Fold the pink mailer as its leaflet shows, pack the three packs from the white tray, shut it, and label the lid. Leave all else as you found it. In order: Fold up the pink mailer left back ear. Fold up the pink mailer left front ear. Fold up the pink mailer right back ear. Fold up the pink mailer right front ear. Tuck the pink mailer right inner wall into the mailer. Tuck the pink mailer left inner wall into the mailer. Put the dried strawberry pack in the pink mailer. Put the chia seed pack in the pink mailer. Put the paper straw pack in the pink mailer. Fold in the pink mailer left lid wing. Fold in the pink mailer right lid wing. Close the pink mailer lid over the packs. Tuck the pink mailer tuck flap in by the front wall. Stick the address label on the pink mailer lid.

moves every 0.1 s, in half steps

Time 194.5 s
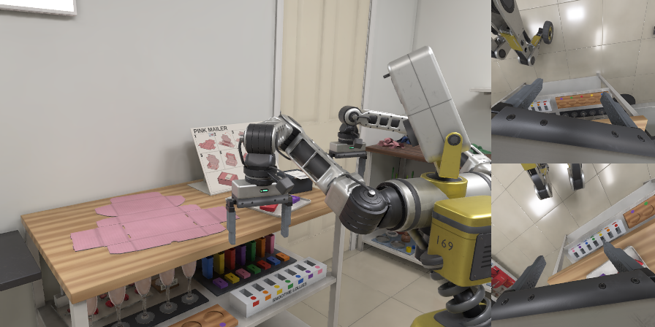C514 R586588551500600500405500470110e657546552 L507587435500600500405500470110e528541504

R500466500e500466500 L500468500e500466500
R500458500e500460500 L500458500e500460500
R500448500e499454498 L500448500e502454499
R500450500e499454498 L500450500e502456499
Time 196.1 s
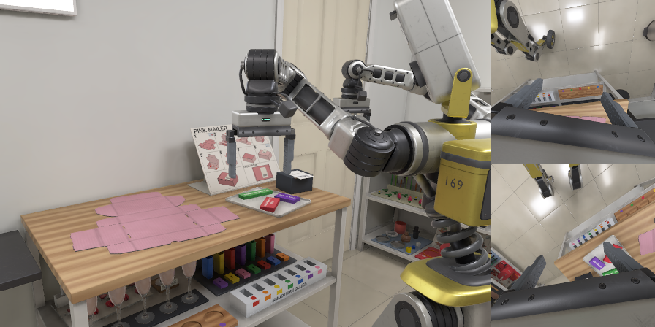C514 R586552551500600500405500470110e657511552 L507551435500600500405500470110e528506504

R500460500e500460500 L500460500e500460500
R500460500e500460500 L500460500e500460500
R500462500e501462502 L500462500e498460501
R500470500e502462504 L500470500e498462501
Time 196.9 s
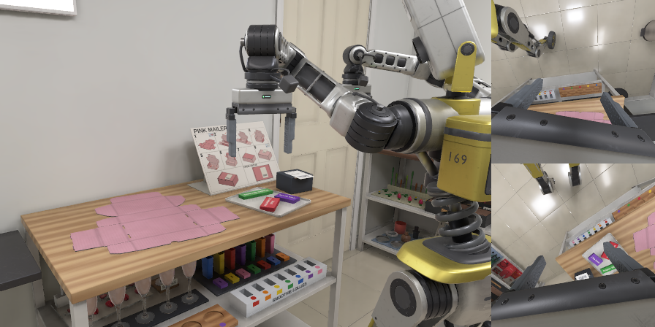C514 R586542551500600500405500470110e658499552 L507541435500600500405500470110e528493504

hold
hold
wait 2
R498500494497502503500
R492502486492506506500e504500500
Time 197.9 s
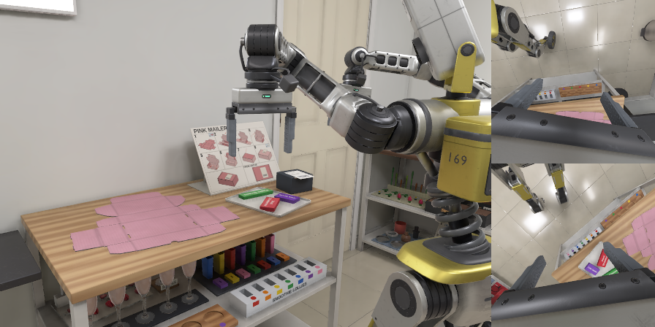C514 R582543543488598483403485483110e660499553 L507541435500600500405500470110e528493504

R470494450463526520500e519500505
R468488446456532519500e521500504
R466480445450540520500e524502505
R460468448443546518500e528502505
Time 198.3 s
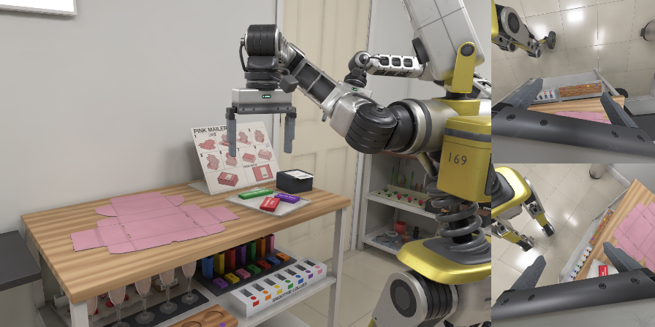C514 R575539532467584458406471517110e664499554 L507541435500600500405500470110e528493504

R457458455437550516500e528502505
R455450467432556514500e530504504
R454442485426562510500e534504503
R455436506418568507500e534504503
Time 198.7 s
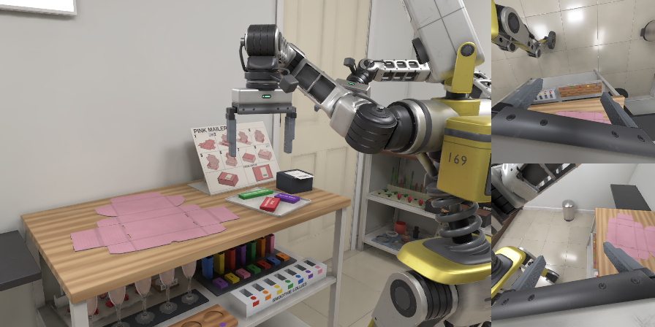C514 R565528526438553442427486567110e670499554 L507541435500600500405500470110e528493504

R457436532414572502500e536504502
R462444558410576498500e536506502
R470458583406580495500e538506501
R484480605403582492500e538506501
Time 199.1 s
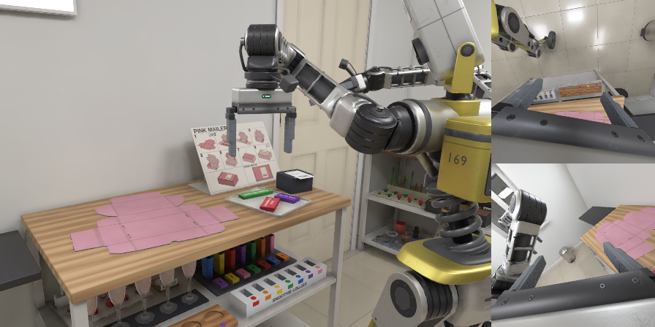C514 R558518540410521463475544586110e678500555 L507541435500600500405500470110e528493504

R500504622401582488500e539508500
R518530632400584486500e537508499
R539556631401586484500
R559582623404586480500
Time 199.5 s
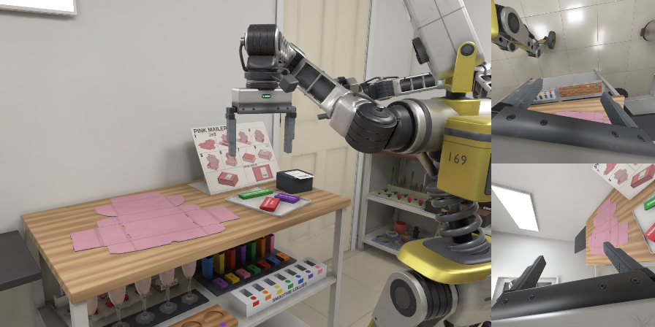C514 R562524564402520504519588542110e686501554 L507541435500600500405500470110e528493504

R580602605406584479500e535508496
R597618584412584477500e535512496
R612630558416582473500e533508495
R620628531420578471500e530504494
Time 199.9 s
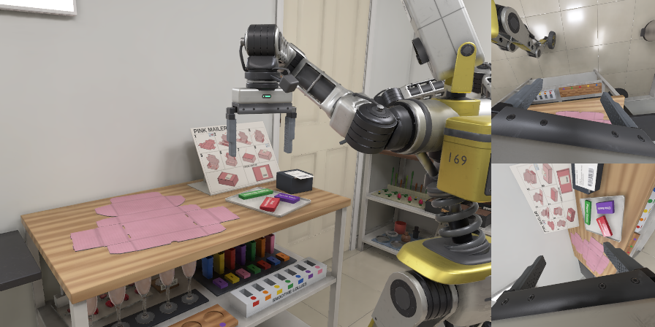C514 R585552584426555539535581453110e694503553 L507541435500600500405500470110e528493504

R625620503426574471500
R627612480434568468500
R621596463440562467500
R612580452446556466500
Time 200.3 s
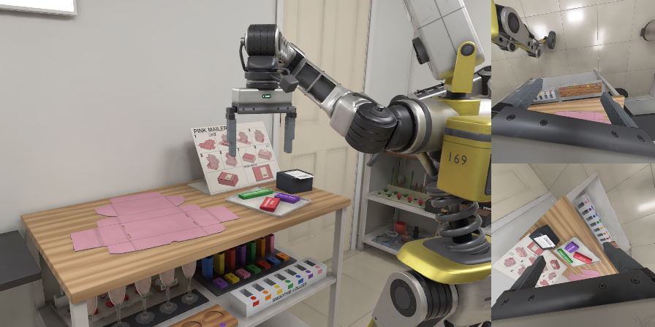C514 R612575579462587532514540409110e700505552 L507541435500600500405500470110e528493504

R603564445452548469500
R592548441460542472500
R578536443465534474500
R563524449473526477500
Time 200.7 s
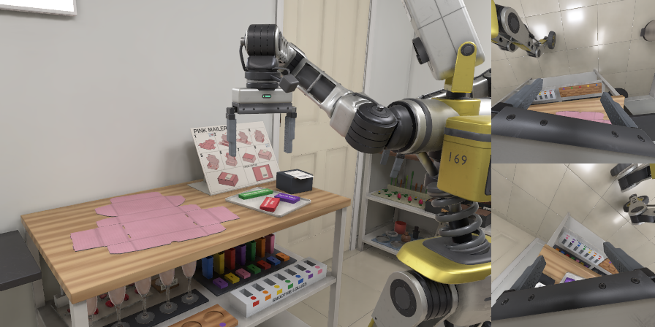C514 R630585566488599512491511401110e704506551 L507541435500600500405500470110e528493504

R548516460479520481500
R535510470483516486500
R521506482490510491500
R508502492
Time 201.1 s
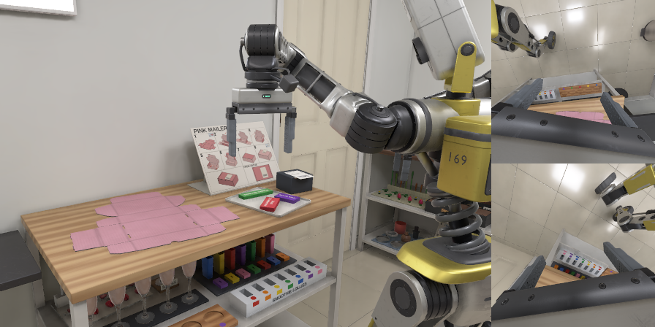C514 R637587561498600503481503402110e705506550 L507541435500600500405500470110e528493504

R502500499
hold
hold
L497482497485498504500
L494464496470496511500
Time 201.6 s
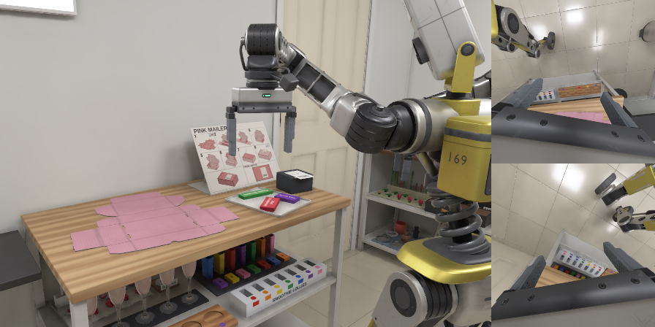C514 R637586560498600503481503402110e706506550 L507539435499600496405498470110e529494506

L496456500464496513500
L494458502464498511500
L493460505464498511500
L494460507464498511500
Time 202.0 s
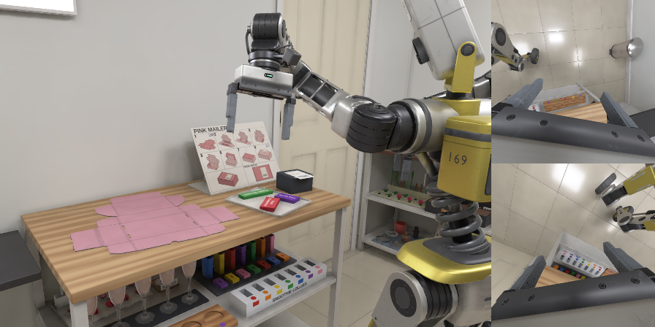C514 R637586561498600503481503402110e706506550 L505530435490595469406481471110e535504515

L496462511464500513500
L495464513464500513500
L496466517465500511500
L495466519465500511500
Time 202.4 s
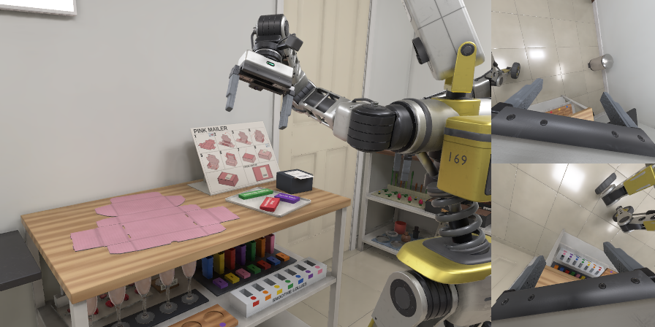C514 R637586561498600503481503402110e706506550 L505522438482582445409465478110e541517522

L495468519464500511500
L496472521464502511500
L496474521464502511500
L495474524464502511500
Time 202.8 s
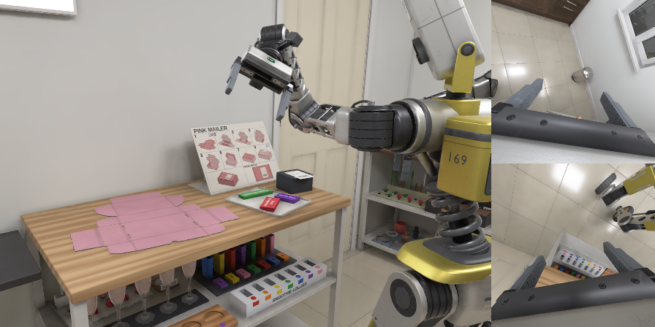C514 R637586561498600503481503402110e706506550 L504516443475562426412453490110e547533525

L495474524464502511500
L496476526465502511500
L496480526465502511500
L496480526464502511500
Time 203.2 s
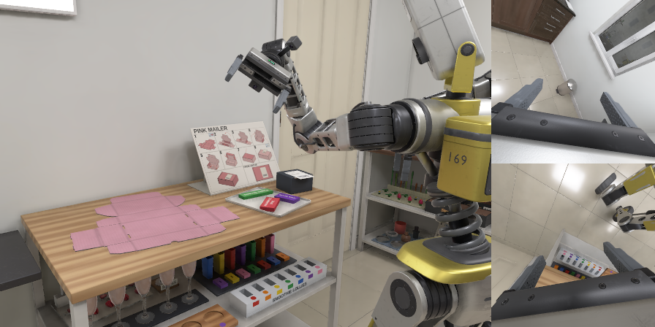C514 R637586561498600503481503402110e706506550 L503511448470538413417445505110e552548523

L496480526464502511500
L497480528464504513500
L497482528464504513500
L497484528465504511500
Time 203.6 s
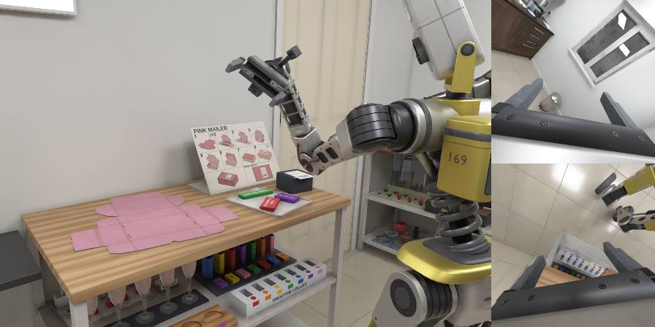C514 R637586561498600503481503402110e706506550 L502506454465510407422441522110e555563518

L495484528465502511500
L496484530464502511500
L496484530464504511500
L497484529464504511500
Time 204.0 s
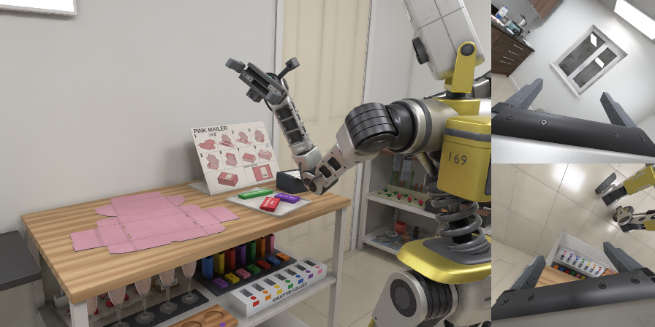C514 R637586561498600503481503402110e706506550 L501503461463483409428444540110e556576510

L498486531464504513500
L497486534466504512500
L497486534465506511500
L498488536464506511500
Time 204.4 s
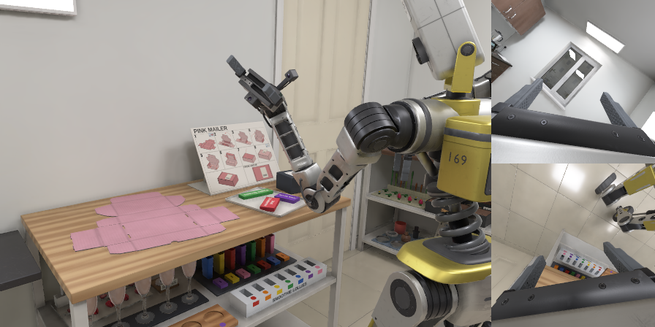C514 R637586561498600503481503402110e706506550 L500500468463456418434450556110e555586500

L499490538464504513500
L499490538464504513500
L499490538464506511500
L501490539465506511500
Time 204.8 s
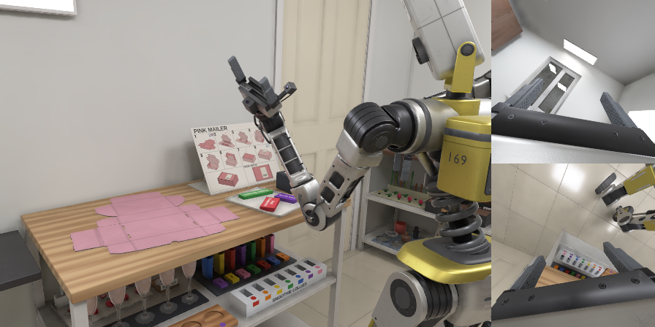C514 R637586561498600503481503402110e706506550 L500498476465433434441462571110e553594488

L502492540466506512500e489522448
L501496543464506513500
L499498544464506511500
L502498545464506511500
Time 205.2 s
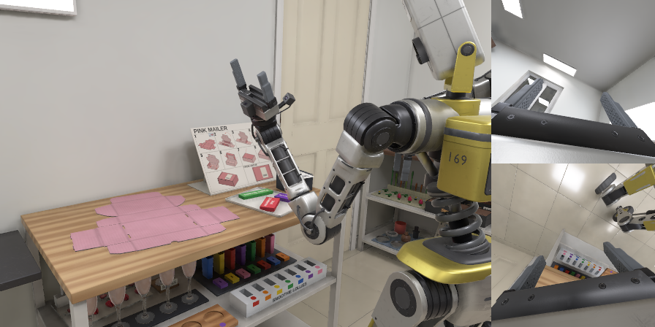C514 R637586561498600503481503402110e706506550 L500497485469416456447477581110e550598476

L505498546464506511500
L505500546465506511500
L505504546466506512500
L505506548464506511500
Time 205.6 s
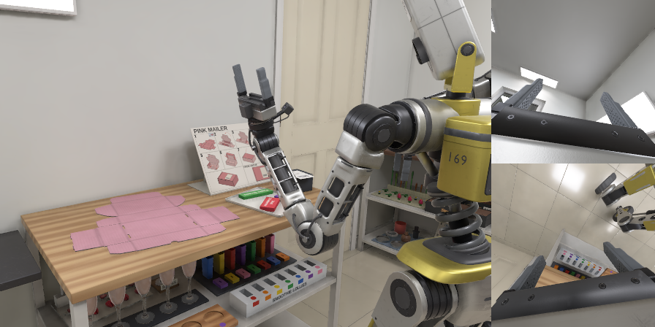C514 R637586561498600503481503402110e706506550 L501497495476405481452495587110e544599463

L505508548464508511500
L508508549465508511500
L506510550465506511500
L508512549464506511500
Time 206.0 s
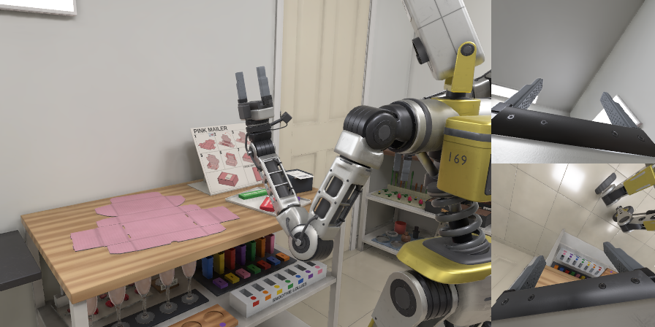C514 R637586561498600503481503402110e706506550 L503499506483402508456515589110e538598451

L508516549464506513500
L510518548464506513500
L511520550464506511500
L512520549464506511500
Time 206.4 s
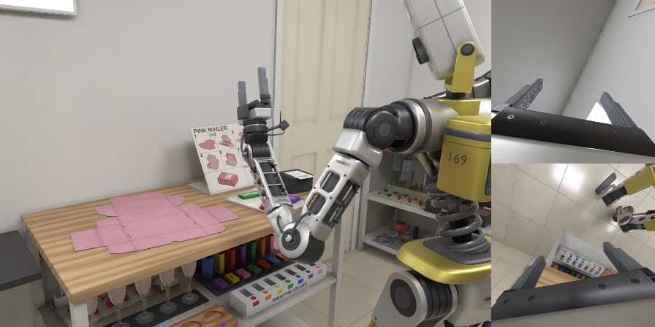C514 R637586561498600503481503402110e706506550 L505503516493407535458534584110e530592440

L512522549465506511500
L512526549465506511500
L512528549464506513500
L513528546464506513500
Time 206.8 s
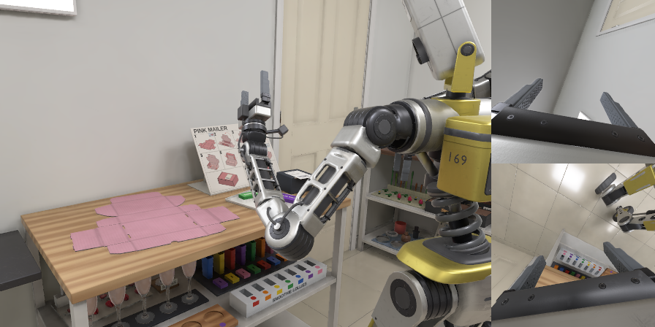C514 R637586561498600503481503402110e706506550 L507508527503419558458552574110e522583432

L515530546464504513500
L516530541466504512500
L509518527480504509500
L504506509
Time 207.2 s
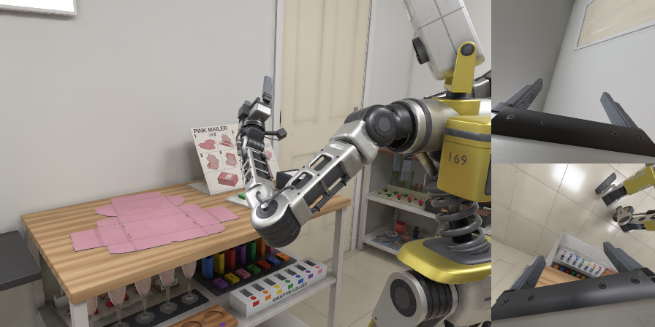C514 R637586561498600503481503402110e706506550 L510513535511434574455563563110e514574427

hold
hold
L500500500
L499502503497500499500
L500504511497500497500
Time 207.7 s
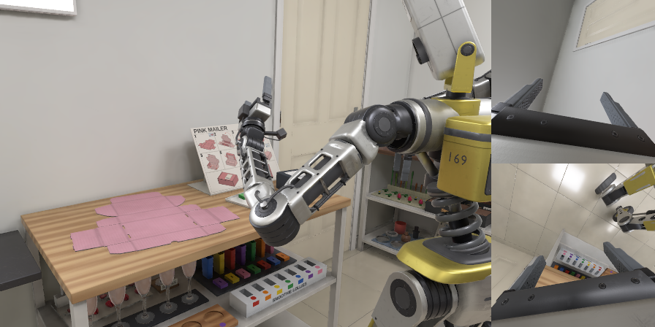C514 R637586561498600503481503402110e706506550 L510514535511435575455564563110e514573427

L502506521494500496500
L505512531489500494500
L508516540485502491500
L513522551481502491500
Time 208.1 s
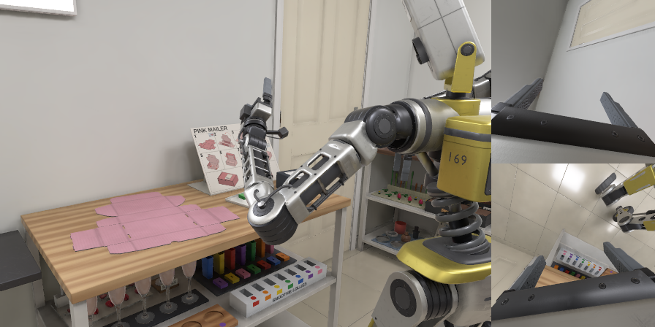C514 R637586561498600503481503402110e706506550 L511516542509440579459570558110e513574431

L520528561475504491500
L528536566471506493500
L538542568467508495500
L548550571462510497500
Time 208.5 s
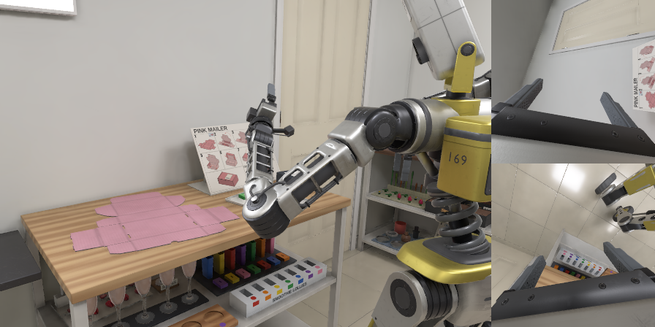C514 R637586561498600503481503402110e706506550 L517523556509457590465583544110e510574439

L558560569457512501500e479484548
L568568562453514507500e481484552
L577576552448518511500e481478552
L580582540446520517500e478468551
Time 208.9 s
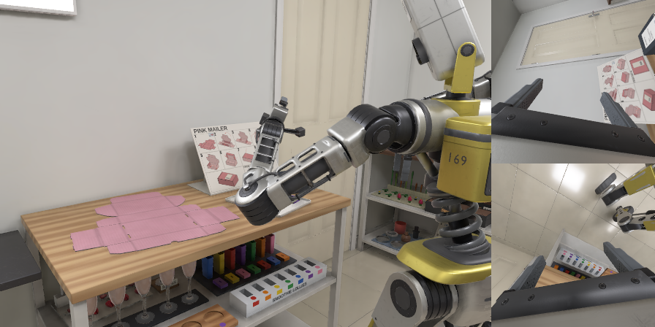C514 R637587561498600503481503402110e706506550 L529535568518484597465591521110e506571450

L579588522444522522500e477464549
Re496494500 L573594503442522527500e479460546
L564594486442524532500e481456543
L550592470443526533500e482454540
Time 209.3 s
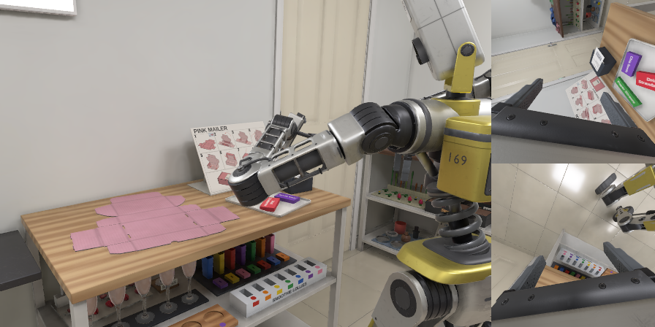C514 R637586561498600503481503402110e705505550 L547557571532534588448584486110e502563460

L535590455443524535500e485454535
L520582441444524537500e488456533
L506572432447524538500e488454527
L491562428449522537500e488456523
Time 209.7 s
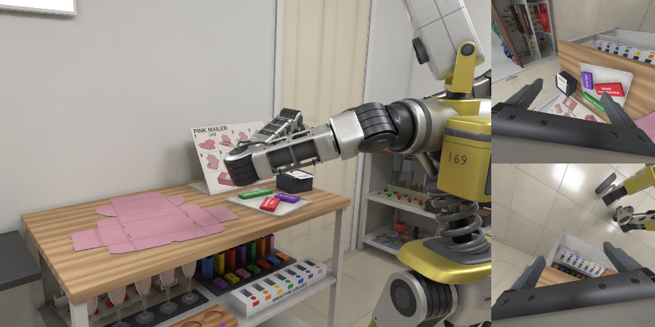C514 R637586561498600503481503402110e705506550 L552574559531574560424557468110e499553467

L478550424451520534500e493460518
L472538425454518531500e493460514
L469528428458516529500e495464513
L467518434461512526500e497470512
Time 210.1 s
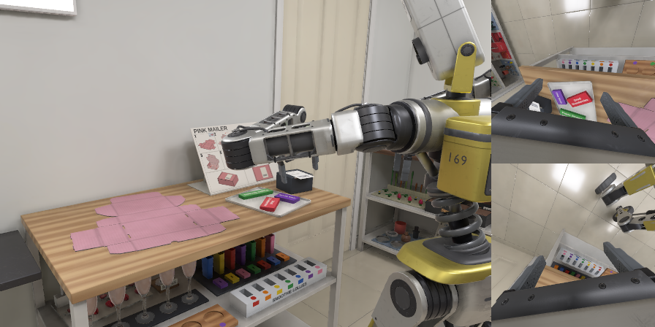C514 R637586561498600503481503402110e705506550 L546583543516595528410526466110e497545470

L470510441467510521500e496472506
L472504451473510518500e498478505
L476500460478508514500e496480502
L483500470484506509500
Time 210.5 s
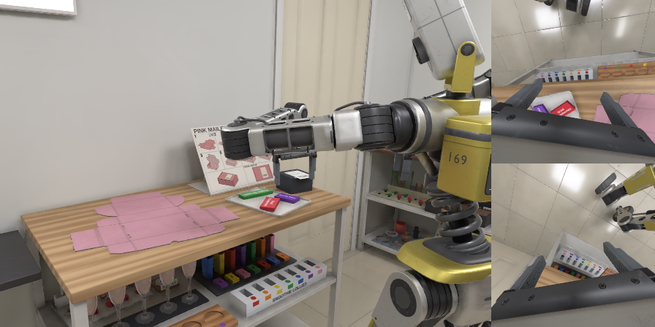C514 R637586561498600503481503402110e705506550 L541584533505600508405507468110e497540471

L490500482490502507500
L495500493
hold
L500500500
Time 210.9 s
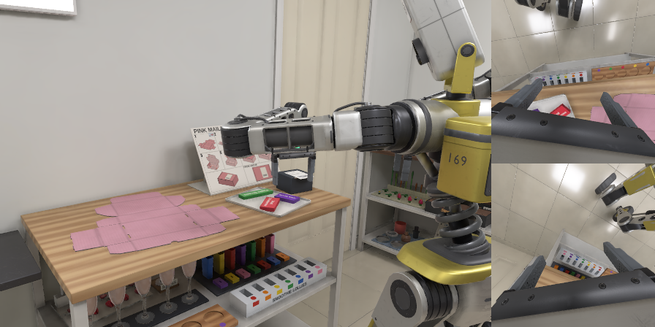C514 R637586561498600503481503402110e705506550 L539584530501600502405502470110e497539471

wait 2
B500500502
B500500508
B500500516
B500500525
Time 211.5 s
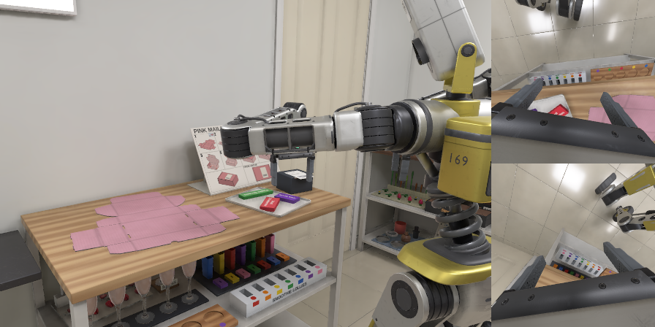C514 R635586561498600503484503401110e703506552 L537584528501600502406502467110e496539468

R497500499 B500500532
L499500498 B500500539
B500500546
B500500552
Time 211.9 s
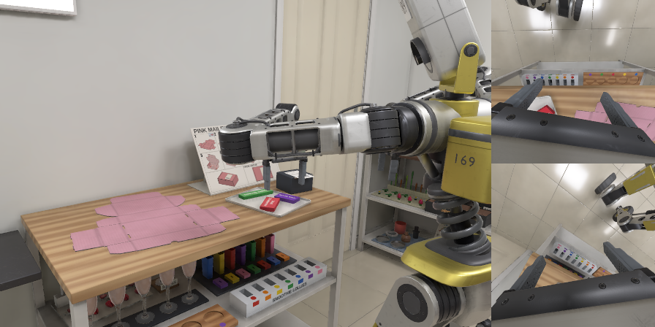C514 R625587561497600503493503400110e692506560 L531584519501600502409502459110e496539453

B500500558
B500500564
L499500498 B500500569
B500500573
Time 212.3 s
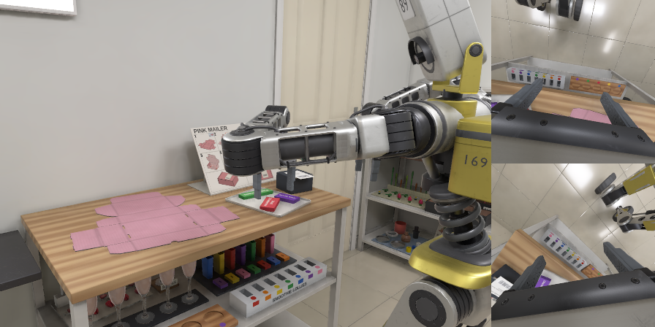C514 R603587559497600502514503401110e671506571 L520584498501600502419502441110e499539429

B500500577
B500500580
R497500499 B500500582
B500500583
